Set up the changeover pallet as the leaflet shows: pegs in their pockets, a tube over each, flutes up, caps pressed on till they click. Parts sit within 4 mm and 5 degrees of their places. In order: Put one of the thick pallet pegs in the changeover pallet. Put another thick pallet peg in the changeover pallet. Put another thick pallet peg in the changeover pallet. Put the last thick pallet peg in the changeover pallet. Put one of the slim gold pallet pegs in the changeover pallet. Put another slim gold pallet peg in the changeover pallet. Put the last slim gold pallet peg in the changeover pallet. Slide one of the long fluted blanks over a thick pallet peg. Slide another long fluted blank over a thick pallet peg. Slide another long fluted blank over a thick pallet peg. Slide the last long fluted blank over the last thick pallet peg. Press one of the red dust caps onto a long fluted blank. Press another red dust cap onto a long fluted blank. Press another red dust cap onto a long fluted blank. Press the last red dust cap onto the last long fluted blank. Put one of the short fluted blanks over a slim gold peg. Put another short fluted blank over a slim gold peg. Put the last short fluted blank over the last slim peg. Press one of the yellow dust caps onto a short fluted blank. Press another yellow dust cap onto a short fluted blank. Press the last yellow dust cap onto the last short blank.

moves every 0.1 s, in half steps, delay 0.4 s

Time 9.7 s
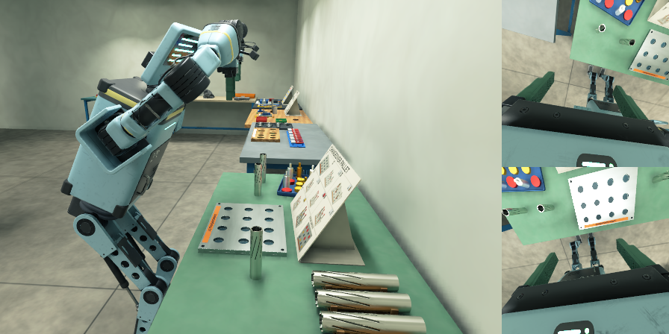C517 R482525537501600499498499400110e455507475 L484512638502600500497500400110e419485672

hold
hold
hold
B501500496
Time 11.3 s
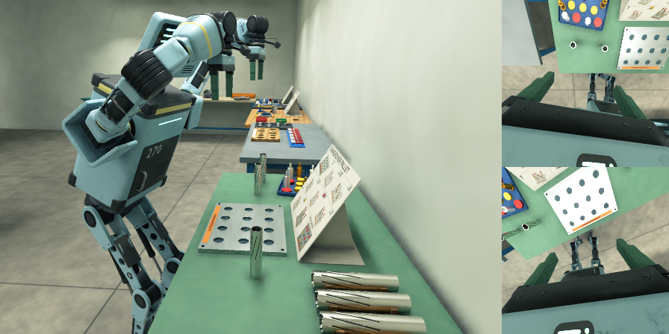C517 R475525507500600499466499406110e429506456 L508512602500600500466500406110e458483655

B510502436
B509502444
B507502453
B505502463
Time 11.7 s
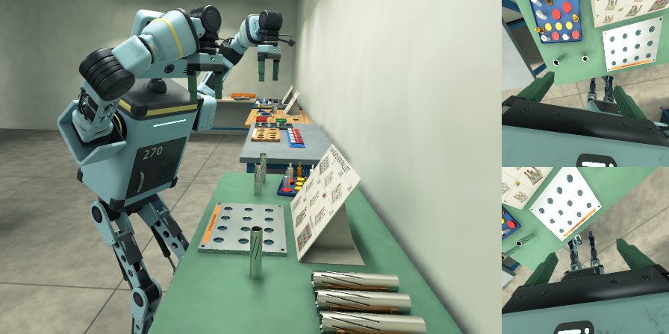C517 R464525488500600500446499416110e408506449 L518512573500600500446500416110e481483636

B504501475
B502500487
hold
hold
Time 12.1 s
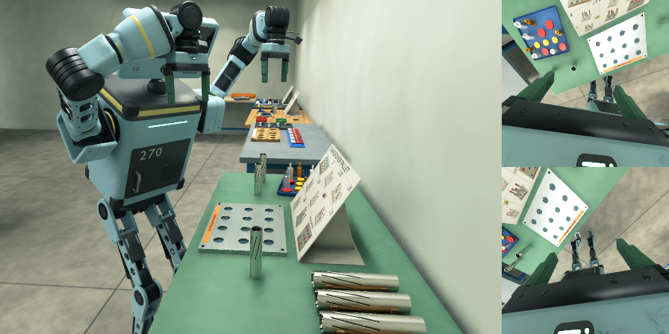C517 R453525476499600500433499425110e393506446 L520512551500600500433500426110e493483621

hold
hold
hold
hold
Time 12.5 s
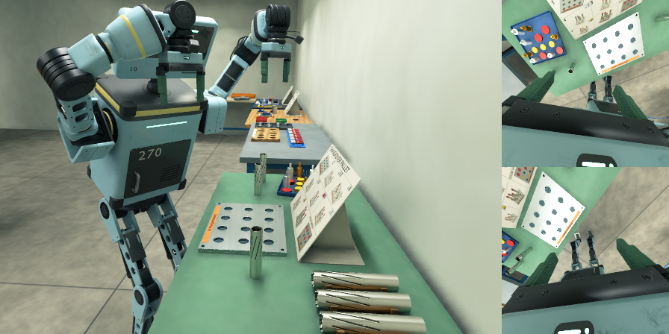C517 R452525475499600500432499426110e391506446 L520512549500600499432500427110e495483618

hold
R500500500
hold
hold
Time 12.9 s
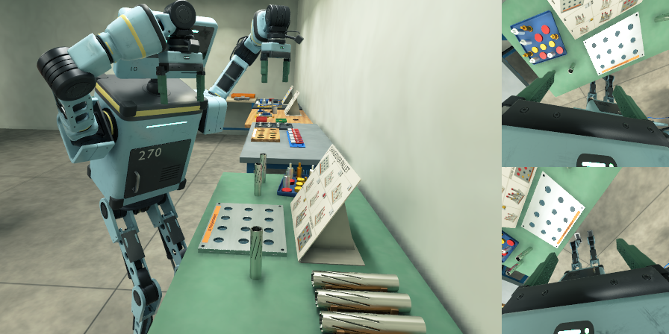C517 R452525475499600500432499426110e391505446 L520512549500600499432500427110e495483618

L502500502
L505500509500498500500
L511498522500494498500
L520498537498488496500e490500529
L528498552499484494500e485502540
L532498566497482494500e486506551
L536504581497480494500e485512559
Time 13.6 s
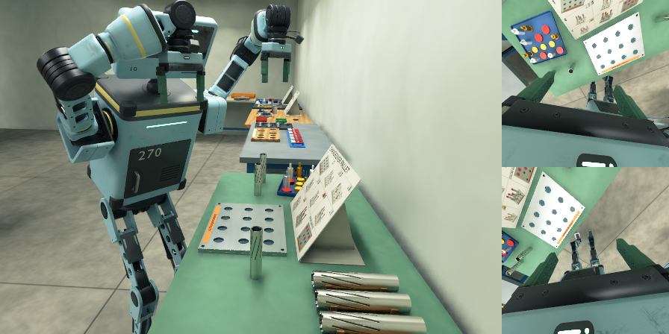C517 R452525475499600500432499426110e391506446 L522511552501600499433500425110e495483620

L537508589497478496500e484518565
L536516597496476498500e484524569
L534524603496474498500e483528572
L530534602496476500500e485536573
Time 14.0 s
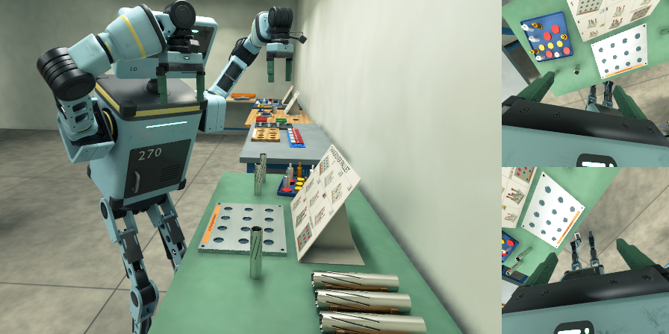C517 R452525475499600500432499426110e391506446 L529512566506600497445501417110e491485631

L526544598496478502500e488544569
L523554593496480503500e488550565
L518560583495482505500e491552559
L514564570495486507500e496554552
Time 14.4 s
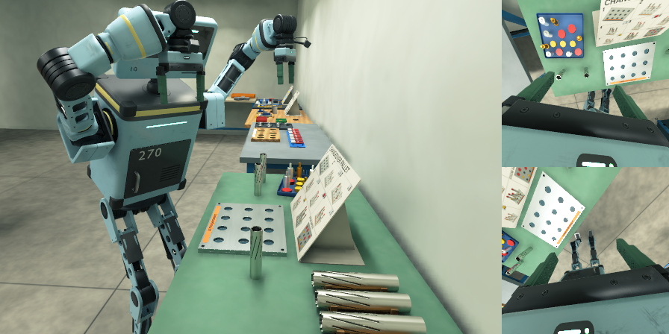C517 R452525475499600500432499426110e390505446 L536516586508600495459499409110e488492647

L509568556497490508500
L505568541497492508500
L505566529497494508500
L502560520497498508500e507548523
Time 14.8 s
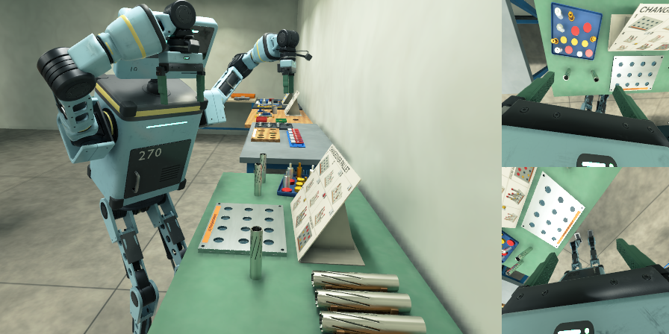C517 R452525475499600500432499426110e391506446 L541530607505599491475493404110e486504661

L501550512497500506500e510544519
L499542506500500504500e508536513
L500532502500500504500e507526507
L500524500e505520505
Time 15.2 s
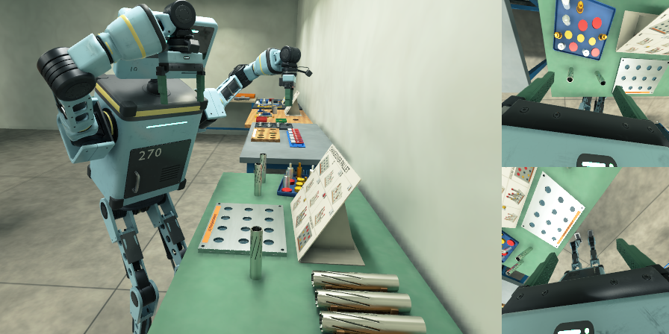C517 R452525475499600500432499426110e391506446 L542544615499599488479488403110e487515668

L498512500
hold
L500500500
hold
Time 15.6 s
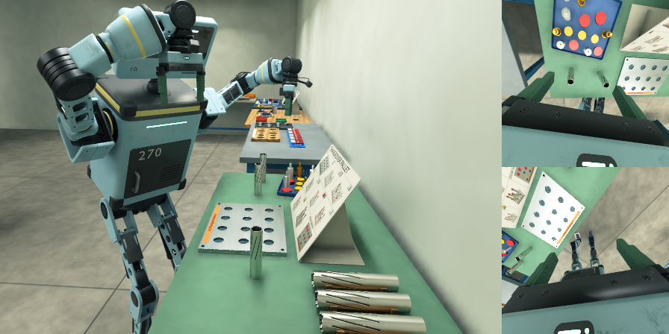C517 R452525475499600500432499426110e391506446 L542552616497599487480487403110e488522670

hold
hold
L500502500500502502500
L500510500
L500522498500502502500e505520505
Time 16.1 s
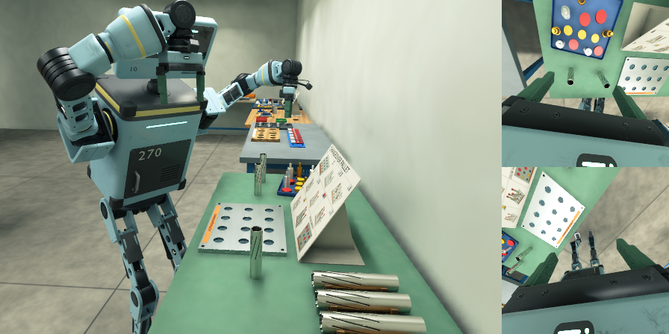C517 R452525475499600500432499426110e391506446 L542553615497599487480487403110e488522671

L499532494498502502500e511532505
L497542490498504504500e514534504
L496550483500508504500e518540502
L495556475500510504500e525546497
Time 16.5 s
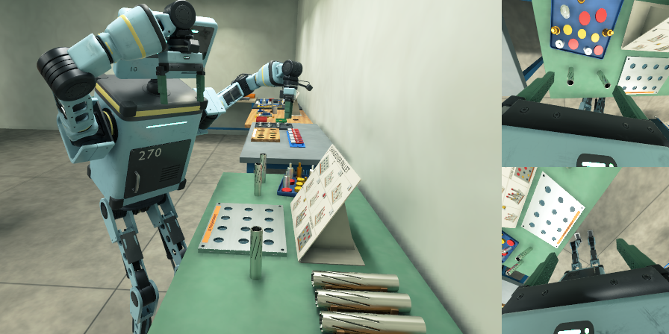C517 R452525475499600500432499426110e391506446 L542555615495599487479487403110e489524671

L492558467500512504500e527548493
L489560458500514504500e532550488
L488556450502516502500e536550482
L487552444502520500500e539540475
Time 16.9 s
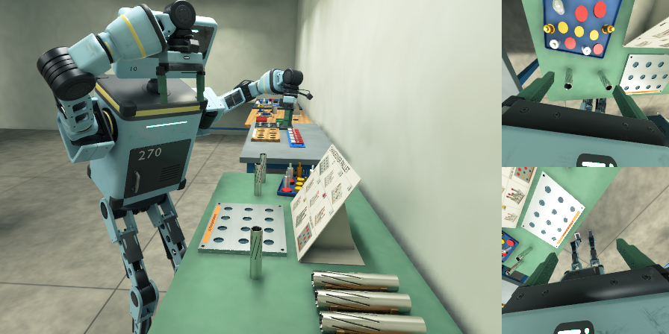C517 R452525475499600500432499426110e391505446 L541568611491599486473484405110e493533671

L483548440502522498500e540536473
L481540437505524495500e542530467
L481532437505524493500e539522462
L483526443505522493500e537516464
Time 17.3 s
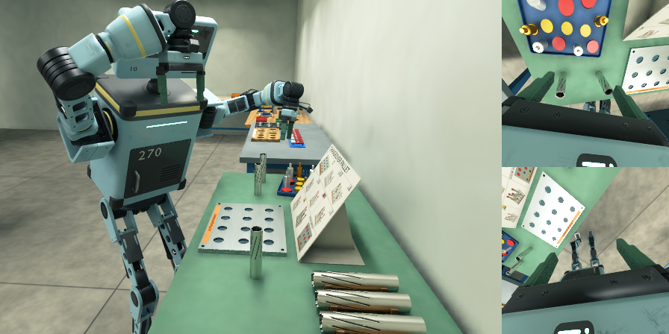C517 R452525475499600500432499426110e391506446 L538579601488599488463485408110e501543667

L482520449505522493500e534512466
Re498498502 L483514454505520491500e528502467
L487510460505518491500e526496471
L488504464503516490500e522492472
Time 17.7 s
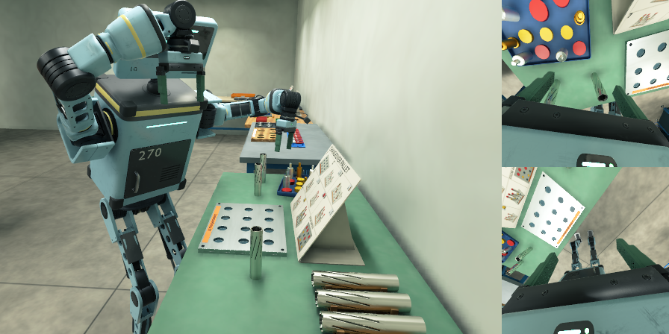C517 R452525475499600500432499426110e391506446 L534587586492600495445491417110e509549659

L491502475503512492500
L494504485503508494500
hold
L500500498
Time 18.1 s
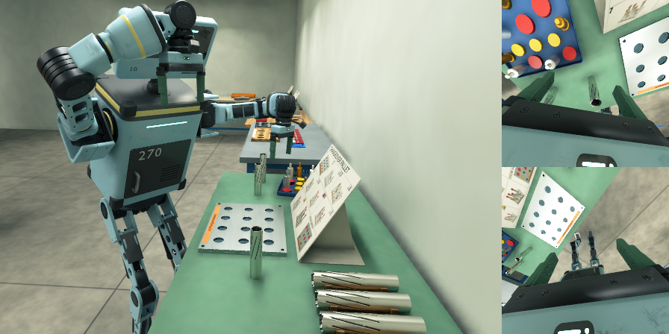C517 R452525475499600500432499426110e390505446 L531589579497600499435497424110e515548653

L500500500
hold
hold
R485490490 L506496517500498500460
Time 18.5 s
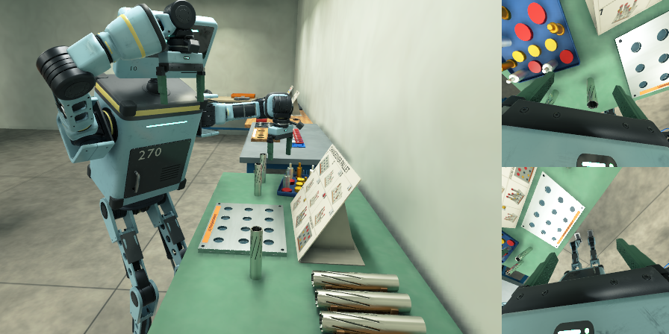C517 R452525475499600500432499426110e390505446 L531589576500600500432500426110e516548651

R466482480e460486495 L514496534500494500460
R444498467e425484487 L520514553500488500460
R427522455500500498500e411506471 L524536565500486500460
R423538450e414532461 L528548570500486500460
R425544451e420542464 L528552568500484500472
R429548453e423546470 L523548557500486500500
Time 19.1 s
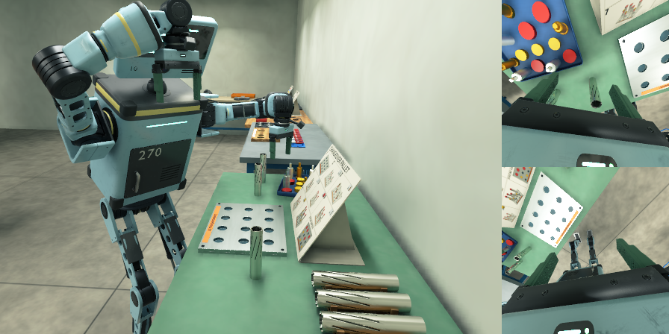C517 R448523472499600500432499426110e381503444 L533589582500600500435500424082e512549656

R431550453e422548476 L518540547500490500500
R429552453e420548482 L512534530
R429550455500502500500 L506524515500498498500
R431552453 L501514506
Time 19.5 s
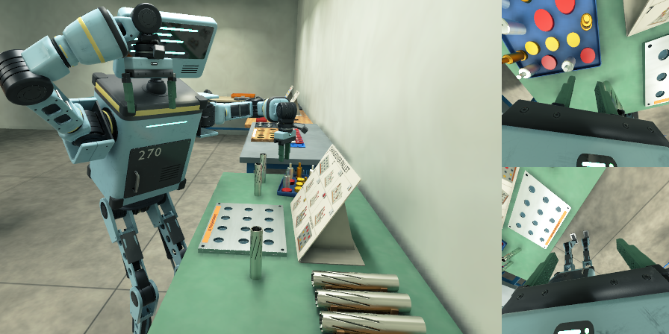C517 R431532461500600500432500426110e363512437 L539600597500600500444500417032e503549666

R431552453
R429552455
R431552457
R438546460
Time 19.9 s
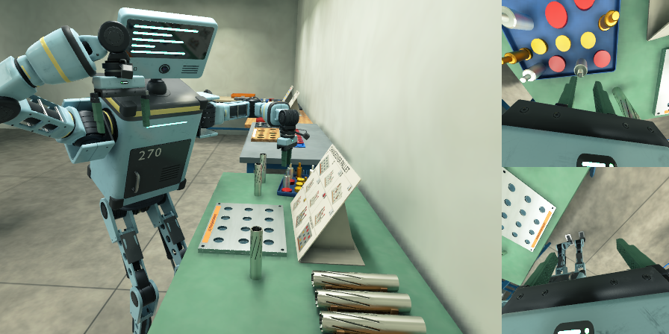C517 R415543451501600500432501427110e345523434 L541607603500600500447500415032e500549668

R448538465
R463528475
R476518483
R489508493
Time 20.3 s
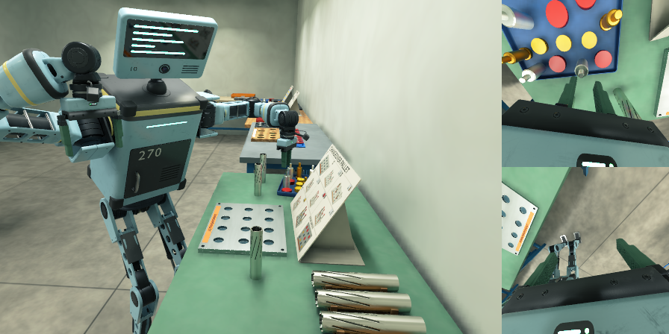C517 R399555441501600501432501427110e328535436 L541607603500600500447500415032e500549668

R496504498
hold
hold
L509514505
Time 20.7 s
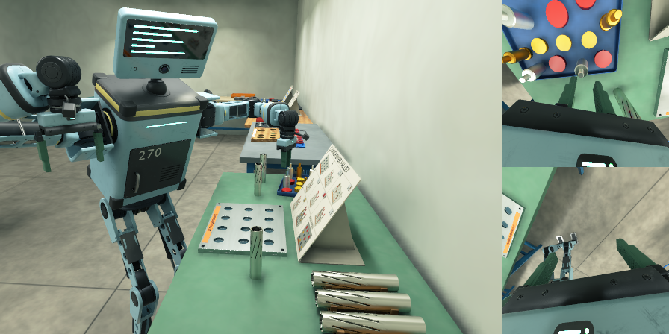C517 R392560436500600501432501427110e322539438 L541607603500600500447500415032e500549668

L515528512
L511538509
L503540504
L500534500
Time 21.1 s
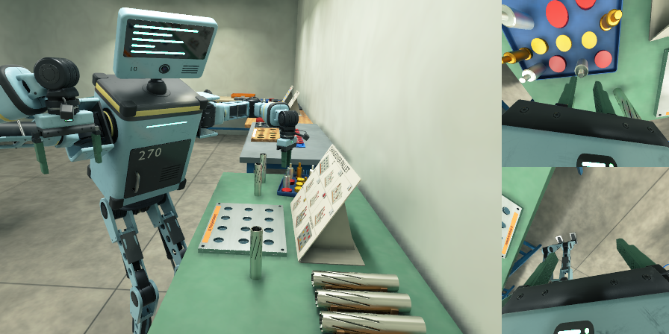C517 R392561436500600500432500427110e322540438 L541607603500600500447500415032e501549668

L498524500
L500512500
hold
hold
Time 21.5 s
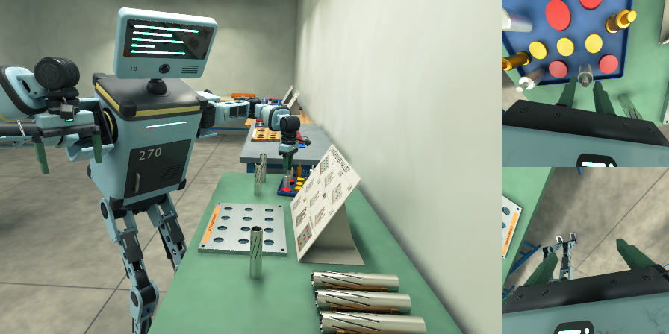C517 R392561436500600500432500427110e322540438 L543615604500600500447500415032e501549668

L498500500500500500468
hold
L500500500
hold
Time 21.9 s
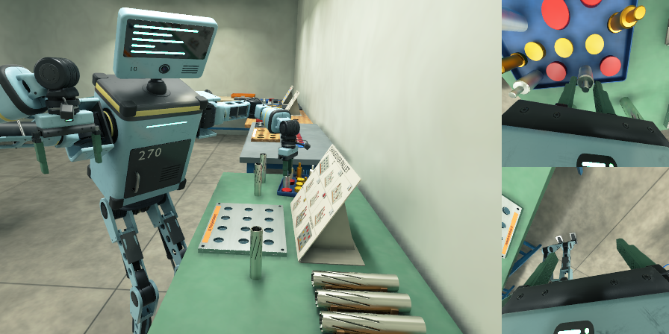C517 R392561436500600500432500427110e322540438 L543618604500600500447500415032e501549667

hold
hold
L500474500e500504502
L501446494e500506500
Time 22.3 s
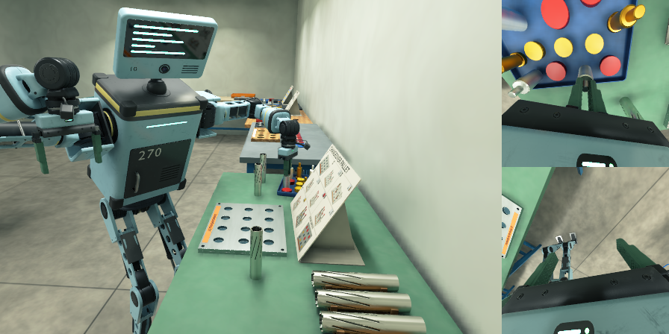C517 R392561436500600500432500427110e322540438 L543618604500600500447500415012e501549667

L494436469
L485440440
L480460415502500500500
L479482405
L478496399
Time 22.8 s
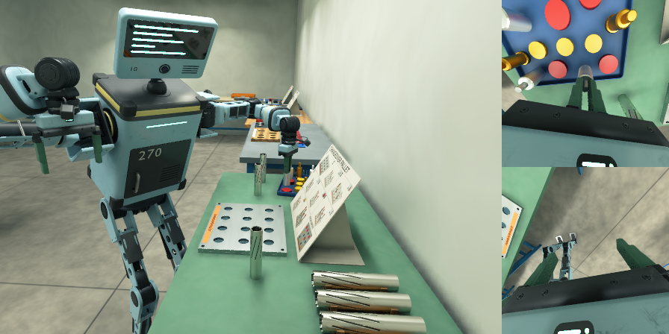C517 R392561436500600500432500427110e322540438 L542608602500600500447500415011e502550667

L476502398
L476504400e552498420
L478504403
L478504399
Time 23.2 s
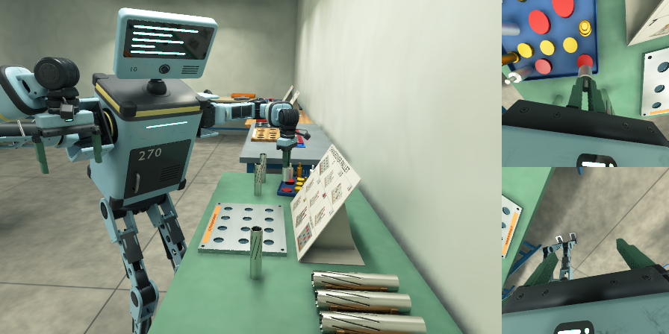C517 R392561436500600500432500427110e322540438 L538603581500600501447501415011e514551654

R500500500 L476506398
L476504400
L476504402e522500402
L476506400e516498399
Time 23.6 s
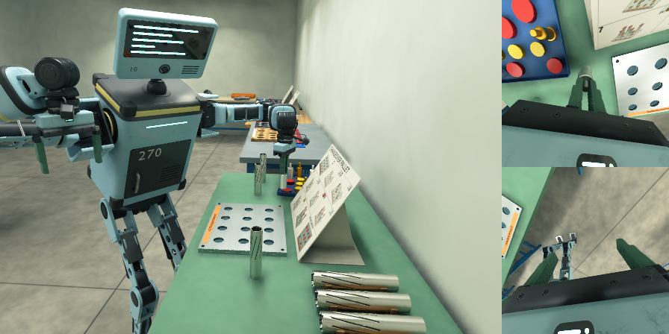C517 R392561436500600500432500427110e322540438 L533604561500600501447501415011e525551634

L478506399e510500400
L478506401e504504400
L478502401498500498500e496502399
L476504400e490502402
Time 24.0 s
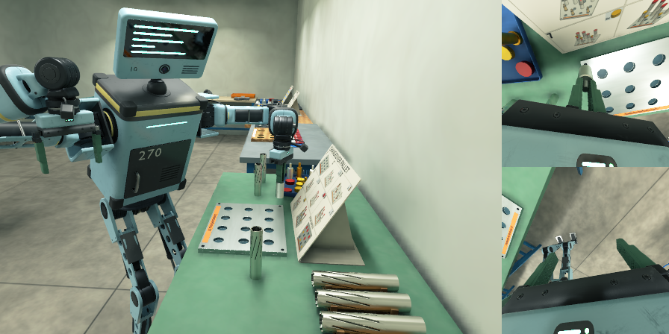C517 R392560436500600500432500427110e322539438 L528605539500600501447500415011e530551613

L476504398e482502399
L478506401e476504402
L478504401e470502402
L476504400e461502405
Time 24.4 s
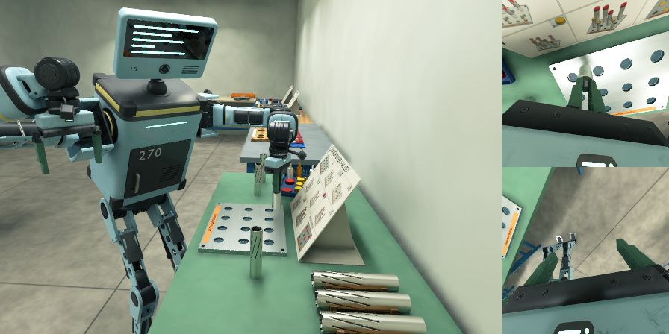C517 R392560436500600500432500427110e322539438 L522607514500600500448500415011e530552590

L476504400e453502406
L481504411
L483510425
L488514446
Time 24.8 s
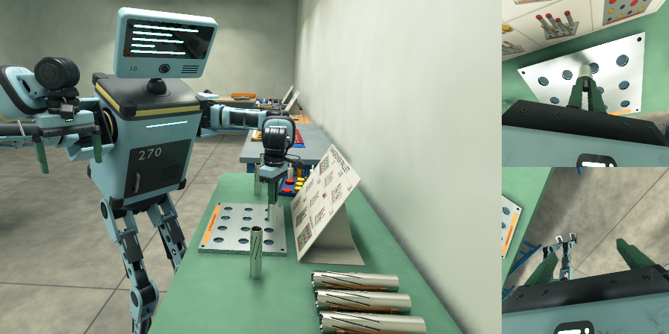C517 R392561436500600500432500427110e322540438 L518608494500600501448500415011e523553567

L495518471
L501512490
hold
hold
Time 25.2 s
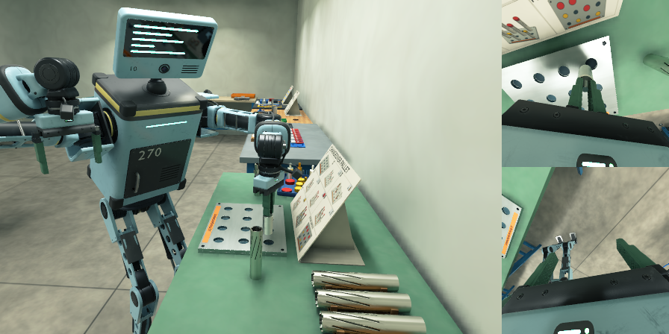C517 R392561436500600500432500427110e322539438 L513610475499600501448500415011e513554551

hold
L507504507
L515508512
L511510509498500502500
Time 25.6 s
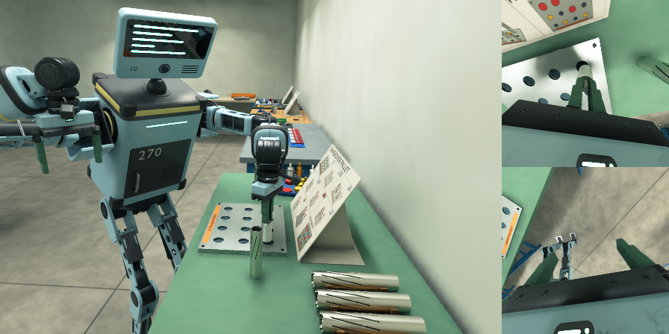C517 R392561436500600500432500427110e322539438 L513612473500600500448500415011e512555550

L504512502
L500512500500500500500
L498512500
L500510500
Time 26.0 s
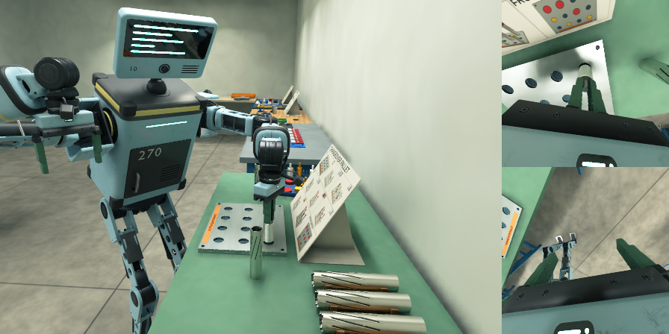C517 R392561436500600500432500427110e322539438 L515614475499600499448499415011e513556552

L500510500
hold
hold
hold
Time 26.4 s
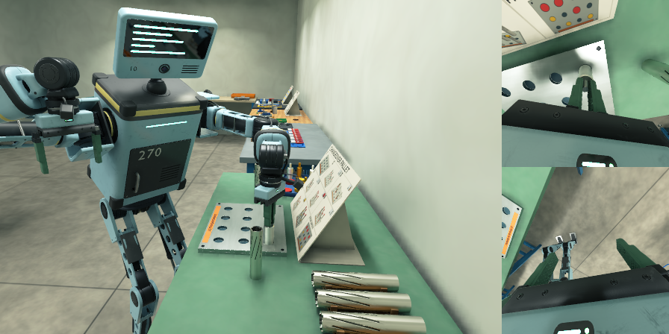C517 R392561436500600500432500427110e322539438 L515616475499600499448499415011e513558552

L500500500500500500513
hold
hold
hold
L500486500
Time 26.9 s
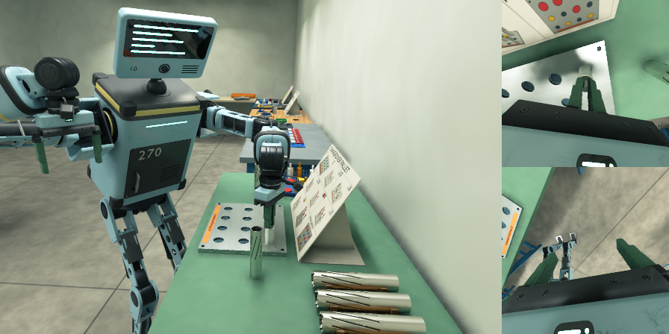C517 R392561436500600500432500427110e322539438 L515617475499600500448499415019e513558552

L500458500
L506444521500500500508e519466523
L513452558500498500500e543468558
L521470589
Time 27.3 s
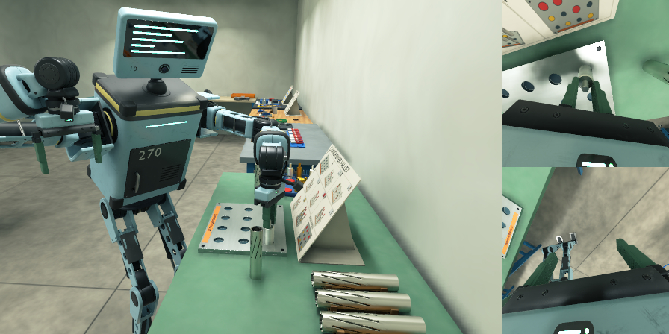C517 R392561436500600500432500427110e322539438 L515616475499600500448499415024e513557552

L524486602500496502500
L523494606
L523498606502496500500
L523500606e528496602
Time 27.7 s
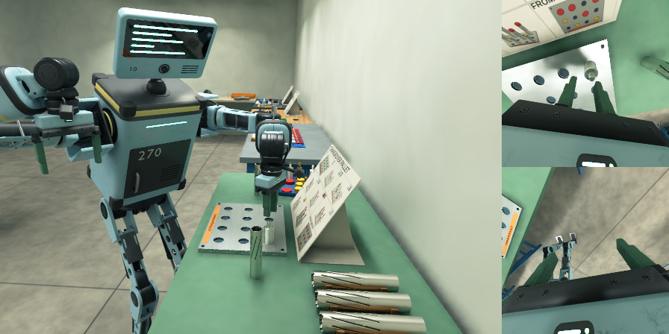C517 R392561436500600501432501427110e322540438 L517607483500600499448499414032e521552563

L523500606502496502500e521494605
L525498606
L525500608502498500500
L523498606502496500500
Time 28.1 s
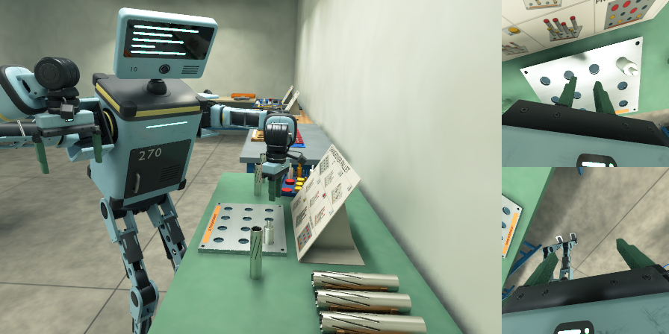C517 R392561436500600500432501427110e322540438 L523605509500600499451499413032e529552586

L523498606
L523498606502496500500
L524498604
L524498604500498502500e470492597
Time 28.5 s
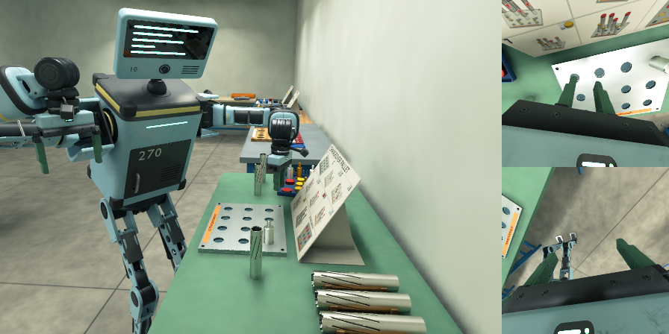C517 R392561436500600500432501427110e322540438 L528605533500600499453499412032e531552610

L524500604500496502500e462490598
L524498604
L526498604502496500500
L523500606502496500500
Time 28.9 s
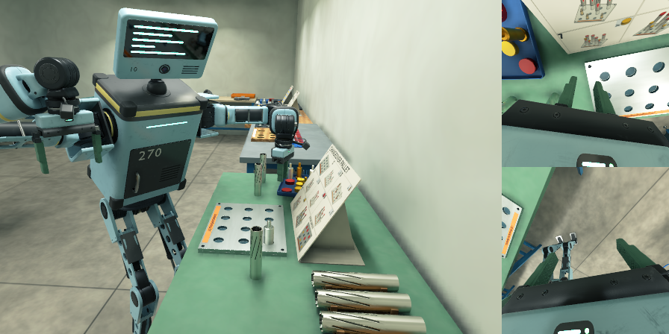C517 R392561436500600500432501427110e322540438 L534604556500600499455499411032e526551633

L524498604
L524498604500498500500
L526498604500496500500
L526498604502496500500e445500554
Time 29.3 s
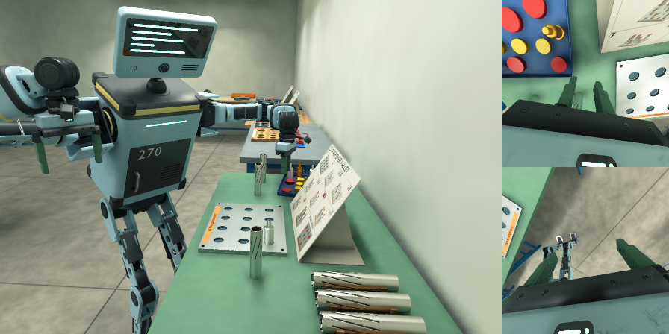C517 R392561436500600501432500427110e322539438 L538604577500600500457500410032e515550653

L526498604502496500500e444506550
L524498604
L524498604500496500500
L524500600
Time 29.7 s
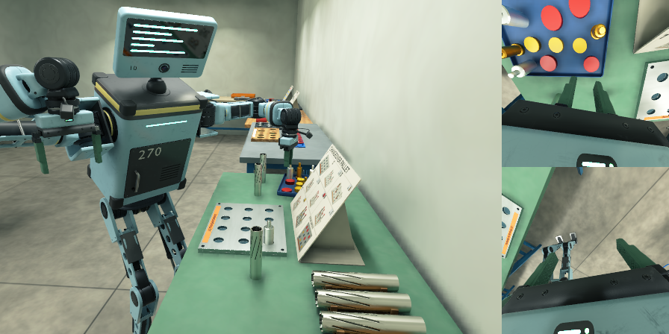C517 R392561436500600500432501427110e322539438 L544603603500600500460500409032e502549667

L521502591502496500500
L518506571e472504517
L511514542
L506516521
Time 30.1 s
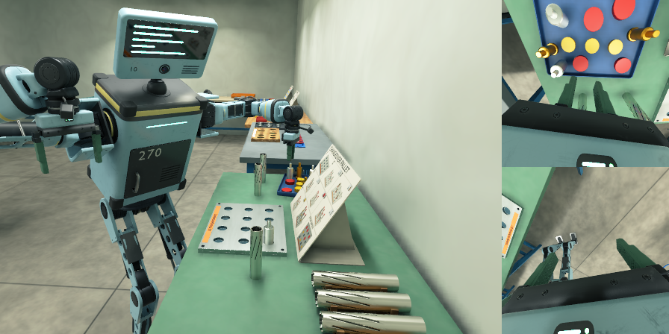C517 R392561436500600500432501427110e322540438 L549603626500600499462499408032e490549675

hold
hold
hold
hold
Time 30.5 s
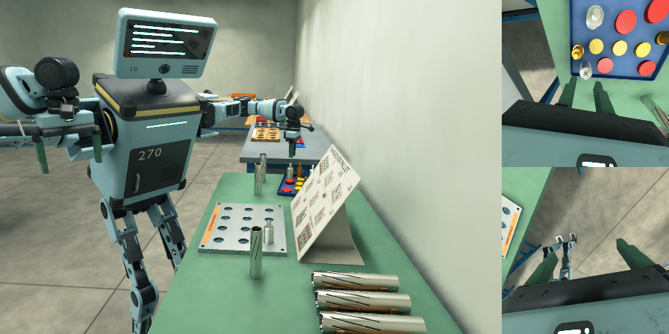C517 R392561436500600500432500427110e322540438 L552605637500600500463500407032e487549677

L495516493
L488532486
L491542491
L496544498
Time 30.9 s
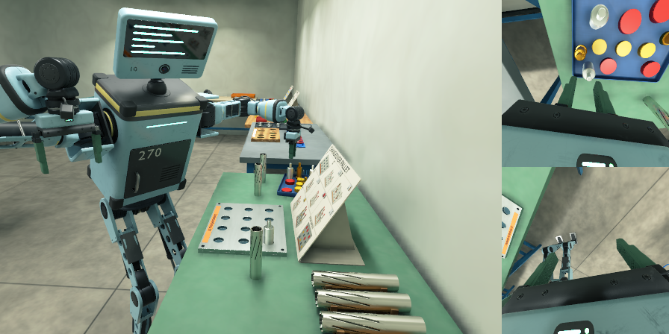C517 R392561436500600500432500427110e322540438 L552606637500600500463500407032e487549677

L500538500
L500524500
L500512500
hold
